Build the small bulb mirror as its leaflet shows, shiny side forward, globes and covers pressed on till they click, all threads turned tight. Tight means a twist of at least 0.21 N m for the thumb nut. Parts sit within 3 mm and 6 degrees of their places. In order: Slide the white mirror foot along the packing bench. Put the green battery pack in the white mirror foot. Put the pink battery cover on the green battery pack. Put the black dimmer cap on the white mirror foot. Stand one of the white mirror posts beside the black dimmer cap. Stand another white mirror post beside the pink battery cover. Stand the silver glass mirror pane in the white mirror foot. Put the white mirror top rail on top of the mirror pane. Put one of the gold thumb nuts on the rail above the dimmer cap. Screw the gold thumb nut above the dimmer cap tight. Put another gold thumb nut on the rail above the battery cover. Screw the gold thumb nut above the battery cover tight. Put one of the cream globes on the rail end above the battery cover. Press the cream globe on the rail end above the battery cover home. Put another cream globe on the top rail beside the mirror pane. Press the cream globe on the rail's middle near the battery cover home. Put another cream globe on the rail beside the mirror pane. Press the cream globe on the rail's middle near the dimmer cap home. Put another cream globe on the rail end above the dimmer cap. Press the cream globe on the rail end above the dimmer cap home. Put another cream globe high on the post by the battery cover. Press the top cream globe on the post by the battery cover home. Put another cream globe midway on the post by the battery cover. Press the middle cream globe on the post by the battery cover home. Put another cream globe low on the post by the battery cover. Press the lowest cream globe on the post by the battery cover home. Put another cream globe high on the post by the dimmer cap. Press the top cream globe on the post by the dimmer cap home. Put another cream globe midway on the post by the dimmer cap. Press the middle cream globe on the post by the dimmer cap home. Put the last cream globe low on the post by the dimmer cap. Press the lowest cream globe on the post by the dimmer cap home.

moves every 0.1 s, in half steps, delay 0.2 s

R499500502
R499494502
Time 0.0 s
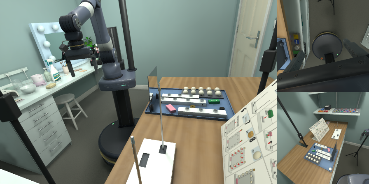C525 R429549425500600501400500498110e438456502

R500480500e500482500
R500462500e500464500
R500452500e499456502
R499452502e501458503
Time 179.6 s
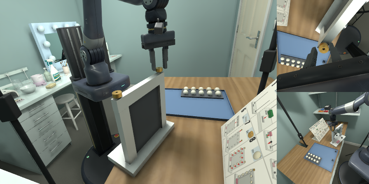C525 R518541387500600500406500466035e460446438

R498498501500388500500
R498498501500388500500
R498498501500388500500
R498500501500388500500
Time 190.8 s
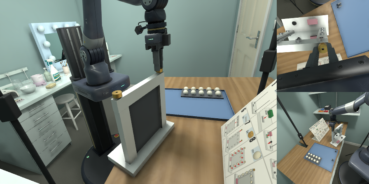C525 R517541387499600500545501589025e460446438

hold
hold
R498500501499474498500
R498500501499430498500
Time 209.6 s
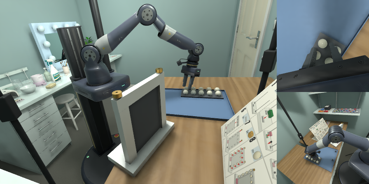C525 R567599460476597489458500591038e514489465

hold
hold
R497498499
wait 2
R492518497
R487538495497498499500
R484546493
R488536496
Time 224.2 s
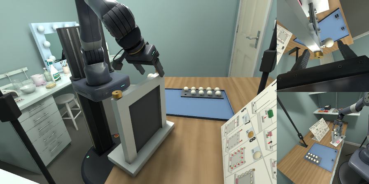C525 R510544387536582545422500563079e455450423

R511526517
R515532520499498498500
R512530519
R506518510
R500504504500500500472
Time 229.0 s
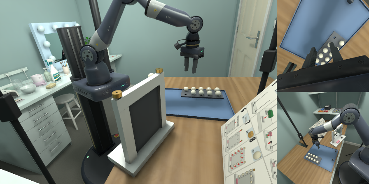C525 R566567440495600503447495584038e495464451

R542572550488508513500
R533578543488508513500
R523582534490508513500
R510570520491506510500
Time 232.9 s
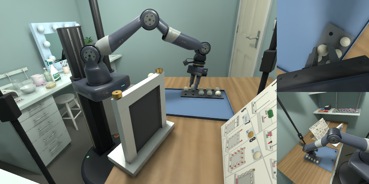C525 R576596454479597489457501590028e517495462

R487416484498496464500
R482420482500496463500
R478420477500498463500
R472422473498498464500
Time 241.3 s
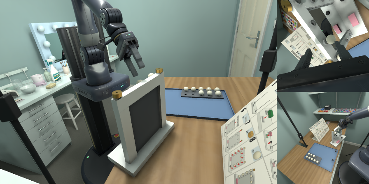C525 R498538378533582454460557572070e436438458

R506496493519484525500
R506496493521482524500
R508496493522482523500
R508498493524484521500
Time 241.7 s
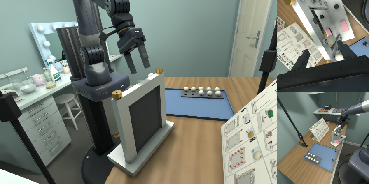C525 R499537376521593470441537572079e441439452

R505502496524484521500
R503506497525482520500
R502518499524484516500
R499534503515490511500
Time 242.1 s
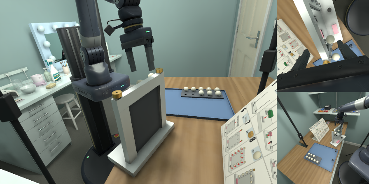C525 R501537375507599489427513567079e448441443

R497536503509496507500
R498520501
R498506501
hold
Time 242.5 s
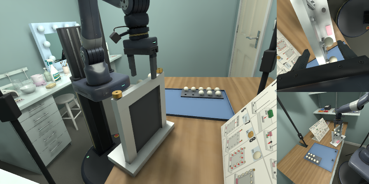C525 R501543375500600500422499563079e454445435

hold
hold
R498516501
R497532499
R499538498499498498500
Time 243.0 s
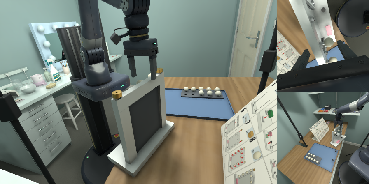C525 R501543375500600500423500563079e455445434

R500536500
R498522501
R498506501500500500472
hold
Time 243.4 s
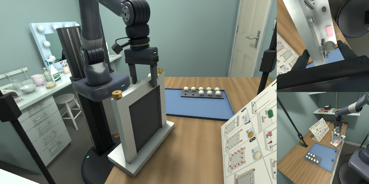C525 R501551375501600500422500563079e457447432

R498498501
hold
hold
R498498501500500500500
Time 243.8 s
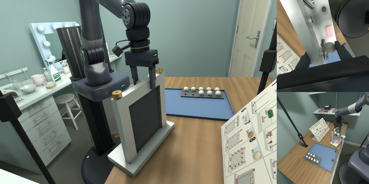C525 R501552375500600500422500563064e457447431

hold
R496498502501500502500
R496496502503500503500
R496496502503500503500
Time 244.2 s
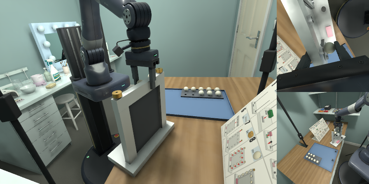C525 R501552375499600501422499563062e457447431

R496496502503500503500
hold
R496496502501500502517
hold
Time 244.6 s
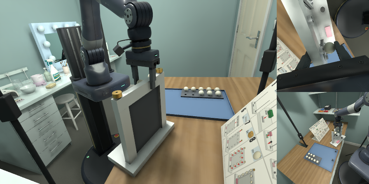C525 R501552375498600503422496563062e458448430

R498498501
hold
hold
hold
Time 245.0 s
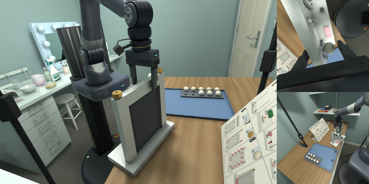C525 R501552375497600503422496563079e458448430

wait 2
R500460500
R502422499
R507404506498502501500
R513410516498504501500
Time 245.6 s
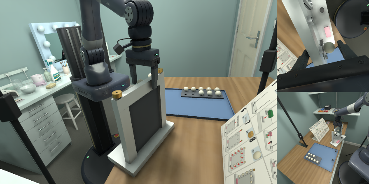C525 R501549375497600503422495563079e457447431

R534430540499508503500
R553458565497510503460
R562486578495508504460
R564504582497508503463
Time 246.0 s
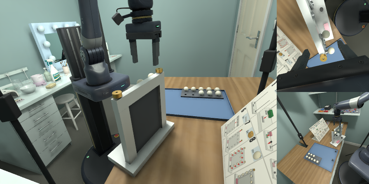C525 R505530379496600502424496565079e454444439

R564516582497508503500
R561524581497510503500
R561530579497510503500
R561534579497508503500
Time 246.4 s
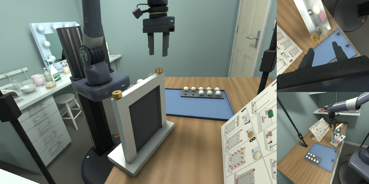C525 R520530397492600498429496570048e459444445

R560536577496508502500
R557540576496508502500
R557544576499508503500
R556546574499510503500
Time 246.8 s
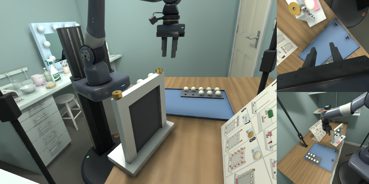C525 R533537415489599496434496575038e467446448

R556548572497510503500
R554550573496508502500
R552552574496508502500
R551554572497508503500
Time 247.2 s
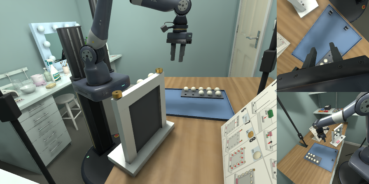C525 R546548431486599494440496580038e480452452

R550558568497508503500
R547562567496510502500
R544566566496510502500
R543568562499508503500
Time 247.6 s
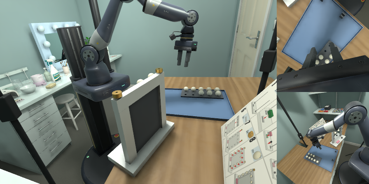C525 R558560448482598492445497583038e493461458

R540572561499508503500
R537578558496508502500
R529582549496508502500
R519586540497508503500
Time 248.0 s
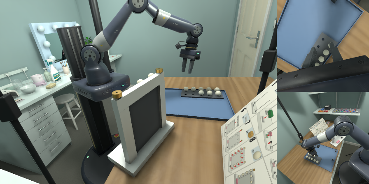C525 R568576462479597491451498587038e506476465

R507576523499508503500
R497558510498506501500
R494534502
R496512502
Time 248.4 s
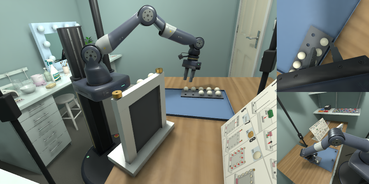C525 R572594471476596489456499590038e515491471

hold
hold
hold
hold
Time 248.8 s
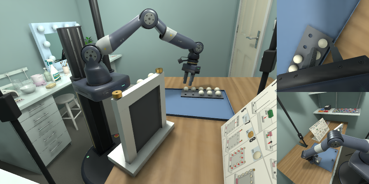C525 R572599471476596489458500591038e516494471

hold
R497496499
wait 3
R490520497
R485540495
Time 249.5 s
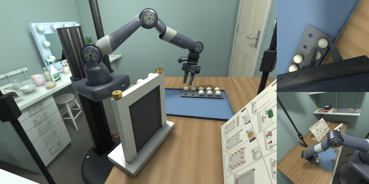C525 R572598471476596489457500591038e516493471

R487546495
R489538494
R490522497
R496504500
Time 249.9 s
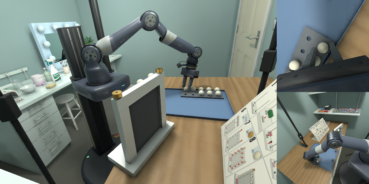C525 R570607470476596489457500591038e517496471

hold
R497498499500500500462
hold
hold
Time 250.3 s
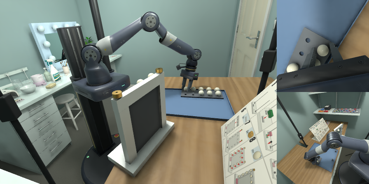C525 R569608470476596489457500591038e518497471

R498498501
hold
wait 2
R497468499
R497438499499500498500
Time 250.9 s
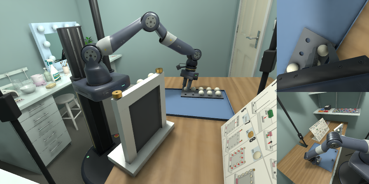C525 R569608470476596489458500591028e518497471

R499424498500500496500
R495422498499498492500
R481418486499494481500
R464416471497492471500
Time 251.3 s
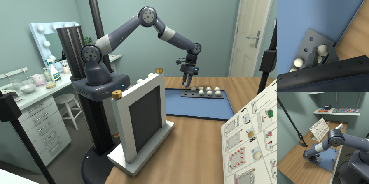C525 R569598470478597489457500590028e514490470

R447426459496494469500
R433436454497494471500
R426448446499494472500
R424456442499496472500
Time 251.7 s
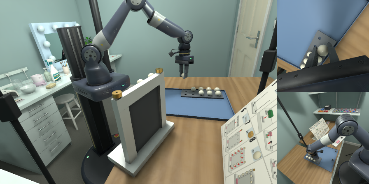C525 R562581464497599486454510588028e500467468

R424462442497500471500
R421466439497502471500
R421470439498504473500
R420472438499506470500
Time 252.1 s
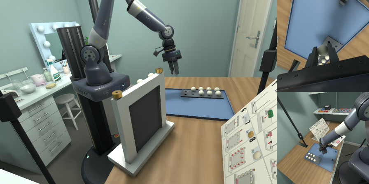C525 R546570452520597486456522587028e478450462

R419474434496508469500
R421476433496512469500
R424476432497514471500
R424478430495518472500
